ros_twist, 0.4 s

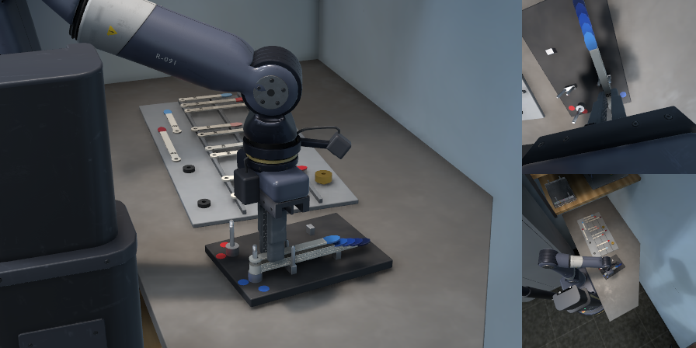R -44 -277 837, 0 1 -100, -99 -13 0, 11. Base. Camera -954 25 1402, 86 -27 -43, -31 -95 -1

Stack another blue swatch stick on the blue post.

twist: {linear: {x: 0.000, y: 0.002, z: -0.012}, angular: {x: 0.00, y: 0.00, z: 0.00}}
gripper: {position: 0.000}
cmd_vel: {linear: {x: 0.000, y: 0.000}, angular: {z: 0.000}}
